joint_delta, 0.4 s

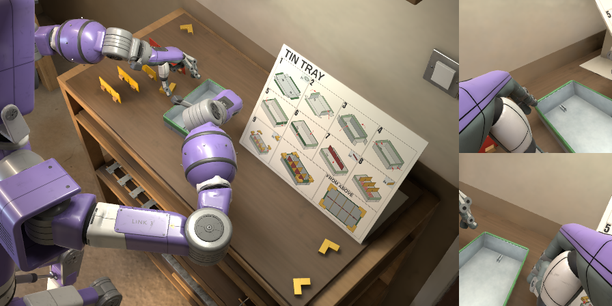R joints 110 53 -76 111 -127 56 -116, 598 -120 90, 14 31 -94, 98 8 17, 0, tips 21 44 80, 17 48 124, 6 44 74, -10 40 66. L joints 103 40 -67 109 46 -65 65, 599 39 89, 13 -32 -94, -97 13 -18, 76, tips 15 1 125, 20 -94 128, 5 -85 125, -10 -40 66. Torso joints 329. Base. Camera -17 -835 1184, 40 44 -80, 73 -68 -1

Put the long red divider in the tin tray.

Rt501500500i500499500m500499500r500500500 L500500500500500500500520t500511498i504488497m501479500r500500500 B500500500
